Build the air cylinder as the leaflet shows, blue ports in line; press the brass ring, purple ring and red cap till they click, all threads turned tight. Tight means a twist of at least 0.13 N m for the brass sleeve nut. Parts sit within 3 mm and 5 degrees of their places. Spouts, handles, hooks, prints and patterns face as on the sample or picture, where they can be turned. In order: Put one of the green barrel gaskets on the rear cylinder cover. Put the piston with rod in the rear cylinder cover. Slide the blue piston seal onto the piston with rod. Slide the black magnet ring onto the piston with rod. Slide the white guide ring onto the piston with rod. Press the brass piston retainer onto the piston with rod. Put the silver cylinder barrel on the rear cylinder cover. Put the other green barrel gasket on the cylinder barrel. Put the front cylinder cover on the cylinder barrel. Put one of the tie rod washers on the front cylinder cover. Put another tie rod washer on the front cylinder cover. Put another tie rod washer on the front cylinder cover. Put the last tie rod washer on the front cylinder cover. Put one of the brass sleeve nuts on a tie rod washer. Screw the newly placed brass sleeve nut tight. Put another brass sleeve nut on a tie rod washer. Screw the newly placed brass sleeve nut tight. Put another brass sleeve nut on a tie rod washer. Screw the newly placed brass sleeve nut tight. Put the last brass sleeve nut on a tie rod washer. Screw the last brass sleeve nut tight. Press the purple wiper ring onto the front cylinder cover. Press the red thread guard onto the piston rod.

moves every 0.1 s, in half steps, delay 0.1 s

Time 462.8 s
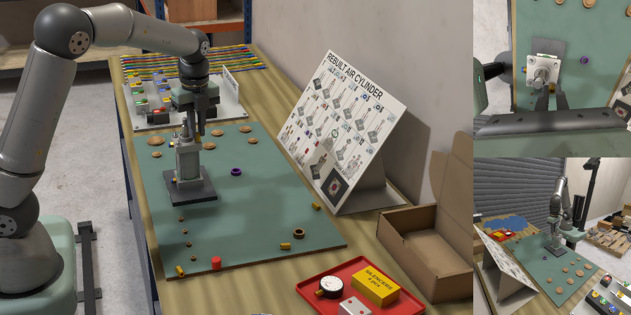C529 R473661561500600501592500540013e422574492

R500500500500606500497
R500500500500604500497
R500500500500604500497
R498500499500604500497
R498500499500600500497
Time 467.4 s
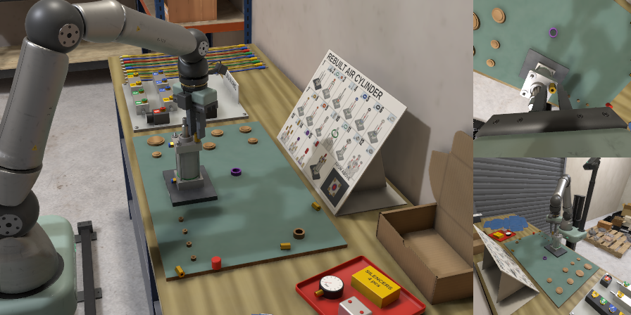C529 R473661561500600500581500441020e418573496

R499500502500396500500
R500500500500396500500
R501500498500394500500
R500500500500394500500
R500500500500396500500
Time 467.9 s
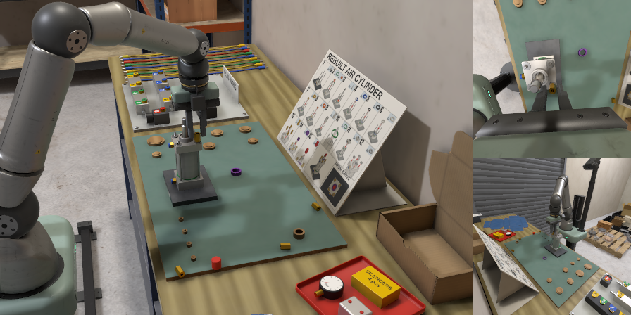C529 R473661561500600501593500536020e421574493

R500500500500396500500
R500500500500394500500e525510481
R500500500500394500500
R500500500500396500500
R499500502500404500500
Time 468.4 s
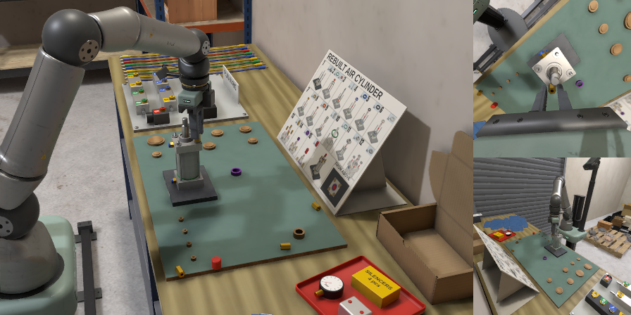C529 R473661561500600500519500598020e427576488

R500500500500440500500
R501500498500480500500
hold
hold
R500500500500500500496
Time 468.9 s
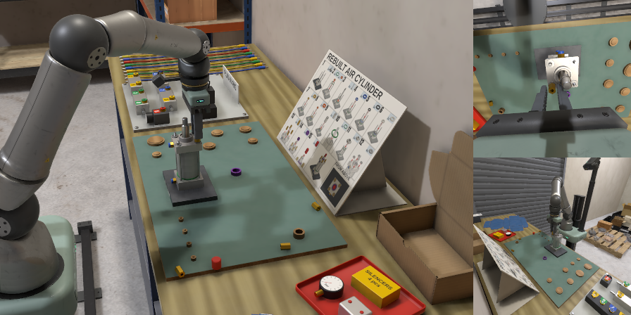C529 R473661561500600500473500596020e430577486

hold
R500500500500500500496
hold
R500500500500500500497
hold
R500500500500524500497
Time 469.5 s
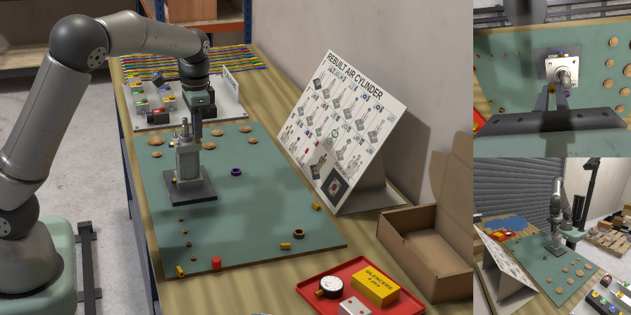C529 R473661561500600500472500596013e430577486

R500500500500568500497
R500500500500596500497
R500500500500604500497
R500500500500606500497
R500500500500606500497
